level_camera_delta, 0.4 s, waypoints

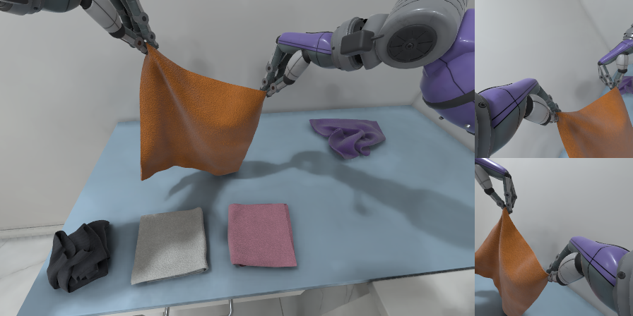R 61 187 373, -43 88 17, -43 -37 82, 0, tips 14 41 125, 22 49 125, 5 49 126, -12 47 122. L -148 103 353, 21 87 44, -38 49 -79, 0, tips 13 -45 124, 23 -54 127, 3 -46 123, -13 -47 122. Base. Head -6 46. Camera 1270, 0 72 70, 100 0 0

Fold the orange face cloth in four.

R503471503514520491501t505535482i496480491m500488493r500501500 L491514500501476500500t506468484i495525489m501505497r500500500 B500500500 E500500
